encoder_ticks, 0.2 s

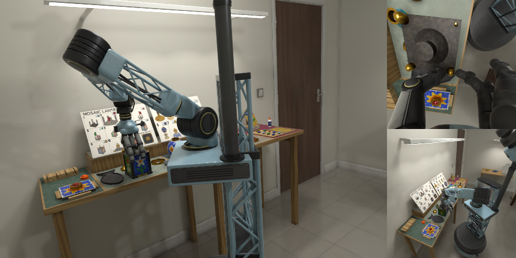R joints -44 54 -92 139 66 62 140, 433 -187 149, 4 -4 -100, -63 78 -6, 20, tips 0 -24 175, 30 95 176, 0 19 176, -30 98 175. Torso joints 521. Base. Camera 20 1084 502, 5 -98 -20, -100 -4 -9
1546,2662,1003,3630,2799,2755,3646,20,0,-24,175,30,95,176,0,19,176,-30,98,175,521,0,0,2048

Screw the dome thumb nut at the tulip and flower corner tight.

1541,2658,990,3627,2786,2762,3652,25,0,-27,175,30,110,168,0,23,177,-30,112,167,521,0,0,2048
